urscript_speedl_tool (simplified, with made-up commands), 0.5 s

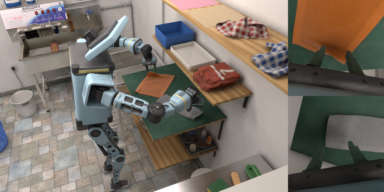R 309 1151 1231, 24 93 29, -92 12 37, 63. L 8 1118 1690, 17 98 5, -97 16 19, 54. Base. Camera 2092, -3 64 77, 100 5 0

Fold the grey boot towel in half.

right: speedl(in_tool([0.018, -0.004, 0.000, -0.04, 0.06, 0.52]), a=5)
right: rq_move(108)
left: speedl(in_tool([-0.130, 0.056, 0.025, -0.05, 0.03, 0.43]), a=5)
left: rq_move(130)
set_base([0.000, 0.000, 0.000])
